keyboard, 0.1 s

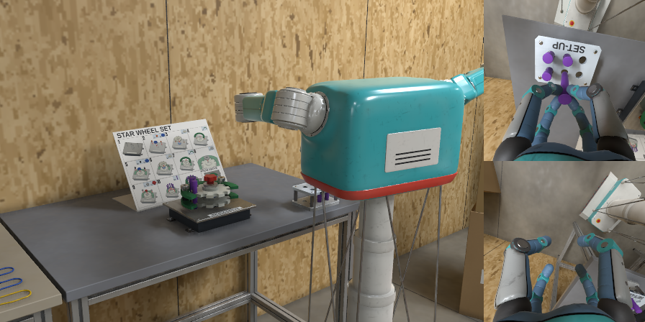R 630 492 1895, 1 100 0, -96 1 -27, 56, tips 0 -35 123, 34 0 123, 0 35 123, -34 0 123. L 258 478 1835, 0 100 0, 2 0 -100, 14, tips 0 14 122, 13 0 122, 0 -13 122, -14 0 122. Base. Camera 1494, 0 25 97, 100 0 0

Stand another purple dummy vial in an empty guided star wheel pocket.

R> x1 L> a13 r13 s3 q4 x14 thumb 0 -1 -1 index -1 0 -2 middle 0 2 -2 ring 2 0 -2
